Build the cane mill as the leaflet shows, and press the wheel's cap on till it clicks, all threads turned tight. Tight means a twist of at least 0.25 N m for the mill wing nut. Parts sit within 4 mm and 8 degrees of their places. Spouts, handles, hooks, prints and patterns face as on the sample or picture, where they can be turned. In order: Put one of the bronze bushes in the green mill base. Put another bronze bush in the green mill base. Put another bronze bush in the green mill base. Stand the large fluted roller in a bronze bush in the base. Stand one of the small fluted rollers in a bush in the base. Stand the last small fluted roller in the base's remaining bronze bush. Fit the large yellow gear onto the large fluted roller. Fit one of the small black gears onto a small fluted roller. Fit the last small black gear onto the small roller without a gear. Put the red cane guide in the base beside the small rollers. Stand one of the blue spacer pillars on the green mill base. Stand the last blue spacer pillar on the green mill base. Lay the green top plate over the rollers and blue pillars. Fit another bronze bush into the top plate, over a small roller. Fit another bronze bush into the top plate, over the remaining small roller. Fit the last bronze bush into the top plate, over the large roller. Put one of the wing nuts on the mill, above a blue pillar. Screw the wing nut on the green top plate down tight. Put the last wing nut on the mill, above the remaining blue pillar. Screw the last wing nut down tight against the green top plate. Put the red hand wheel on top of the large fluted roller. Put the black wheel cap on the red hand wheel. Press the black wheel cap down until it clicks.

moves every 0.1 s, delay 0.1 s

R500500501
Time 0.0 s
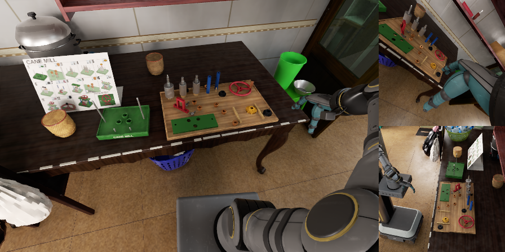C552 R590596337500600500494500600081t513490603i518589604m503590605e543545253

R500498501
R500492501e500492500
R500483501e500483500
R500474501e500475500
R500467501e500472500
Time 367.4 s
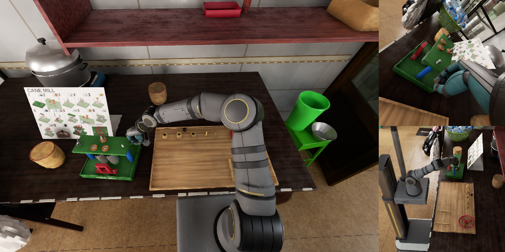C552 R435652351500600500403501524007t513529604i519547605m504551605e524570320

R461485490500506500500
R475494493500504500500
R486500497
hold
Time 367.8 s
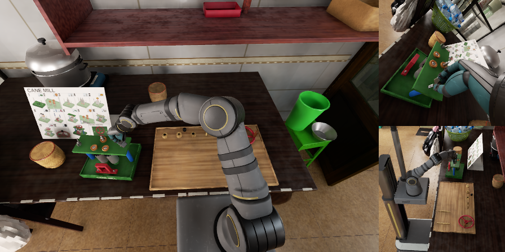C552 R423648347501600500406501533007t513529604i519547605m504551605e515571314

R499502500
hold
hold
hold
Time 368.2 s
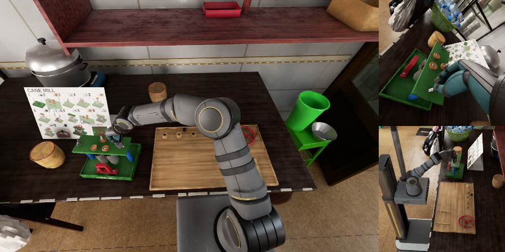C552 R422649347500600500406500533007t513529604i519547605m504551605e515571314

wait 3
R502499500
hold
hold
Rm500490495
hold
hold
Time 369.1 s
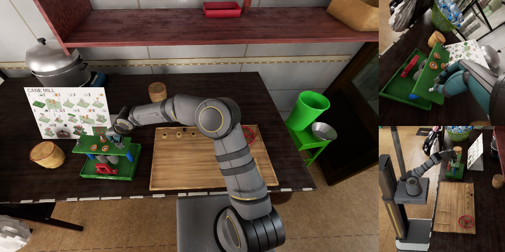C552 R422649346500600500406500533007t513529604i519547605m503550605e515571314

hold
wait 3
R503499500501500501500
R504500499
R506501498502500502500
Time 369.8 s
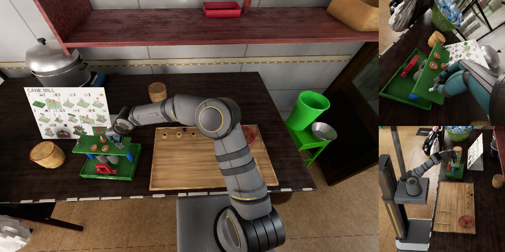C552 R422649346500600500406500533007t513529604i519547605m503550605e515571314

R506502498502500503500
R506503498
R504504499
R502505500501500501500
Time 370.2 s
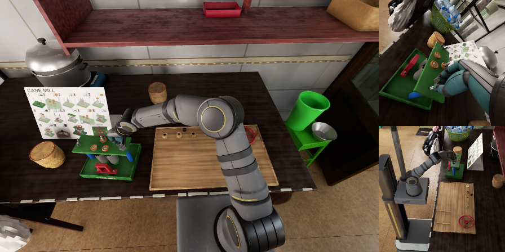C552 R424650346497600503406497533007t513529604i519547605m503550605e516569312

R501506500
R501506500
R501506500
R501507500
